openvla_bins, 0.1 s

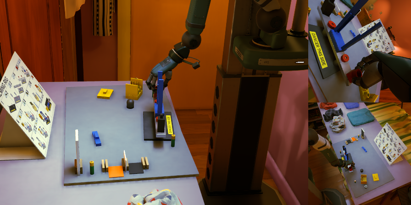R 17 -57 1788, -15 77 62, -91 15 -40, 21, tips 15 29 124, 24 65 125, 6 65 124. Base. Camera 885, 4 -89 -46

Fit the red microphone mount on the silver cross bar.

128 130 129 128 128 128 16 128 128 128 128 128 128 128 128 128 128 128 128
